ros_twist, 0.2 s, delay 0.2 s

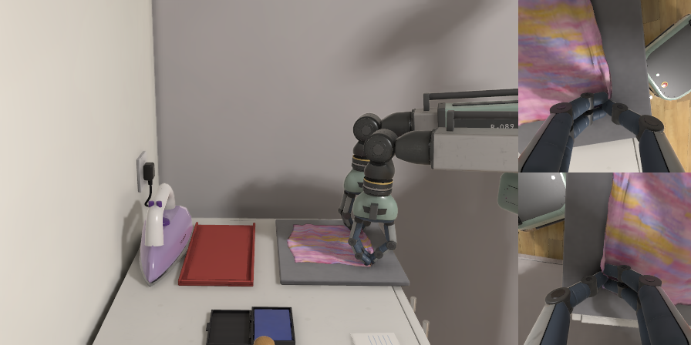R 379 -485 26, 3 -1 -100, 97 -23 3, 0, tips 0 -6 142, 12 6 144, -12 6 144. L 460 -333 26, 2 -2 -100, -73 69 -3, 0, tips 0 5 142, 12 -4 144, -12 -4 144. Camera 1174 554 539, -43 -86 -28, -89 45 1

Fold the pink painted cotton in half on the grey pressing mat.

right_twist: {linear: {x: 0.007, y: 0.000, z: 0.015}, angular: {x: 0.04, y: -0.04, z: 0.00}}
right_gripper: {position: 0.000}
right_thumb: {thumb_x: 0.000, thumb_y: 0.000, thumb_z: 0.000}
right_index: {index_x: 0.000, index_y: 0.000, index_z: 0.000}
right_middle: {middle_x: 0.000, middle_y: 0.000, middle_z: 0.000}
left_twist: {linear: {x: 0.002, y: -0.004, z: 0.020}, angular: {x: -0.04, y: 0.04, z: 0.00}}
left_gripper: {position: 0.000}
left_thumb: {thumb_x: 0.000, thumb_y: 0.000, thumb_z: 0.000}
left_index: {index_x: 0.000, index_y: 0.000, index_z: 0.000}
left_middle: {middle_x: 0.000, middle_y: 0.000, middle_z: 0.000}
